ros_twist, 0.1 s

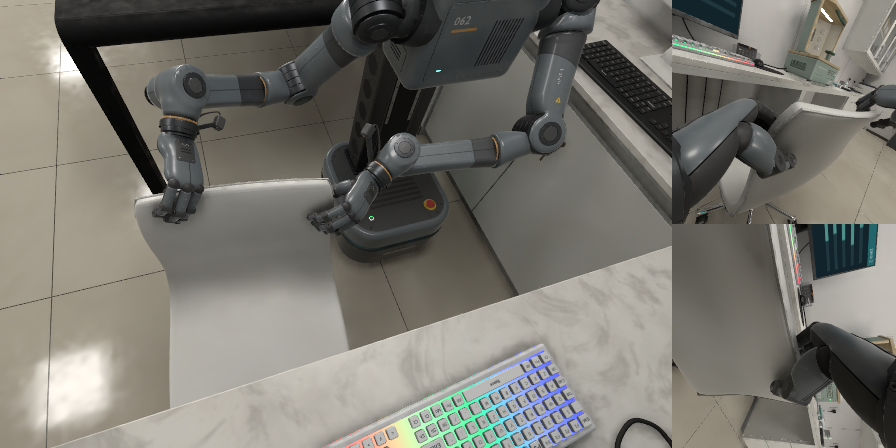R 278 -674 745, 30 -58 -76, 95 24 19, 23, tips 17 24 123, 25 65 126, 6 62 124, -13 57 121. L 320 -403 698, -19 -83 -52, -93 32 -18, 24, tips 17 -28 123, 25 -69 125, 6 -69 125, -14 -66 121. Camera 692 -552 1353, -44 24 -87, 31 95 11

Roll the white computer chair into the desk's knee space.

right_twist: {linear: {x: 0.068, y: 0.087, z: 0.000}, angular: {x: 0.00, y: 0.03, z: -0.03}}
right_gripper: {position: 0.008}
right_thumb: {thumb_x: 0.000, thumb_y: 0.000, thumb_z: 0.000}
right_index: {index_x: 0.000, index_y: 0.000, index_z: 0.000}
right_middle: {middle_x: 0.000, middle_y: 0.000, middle_z: 0.000}
right_ring: {ring_x: 0.000, ring_y: 0.000, ring_z: 0.000}
left_twist: {linear: {x: 0.027, y: 0.091, z: 0.004}, angular: {x: 0.03, y: 0.02, z: 0.16}}
left_gripper: {position: 0.009}
left_thumb: {thumb_x: 0.000, thumb_y: 0.000, thumb_z: 0.000}
left_index: {index_x: 0.000, index_y: 0.000, index_z: 0.000}
left_middle: {middle_x: 0.000, middle_y: 0.000, middle_z: 0.000}
left_ring: {ring_x: 0.000, ring_y: 0.000, ring_z: 0.000}
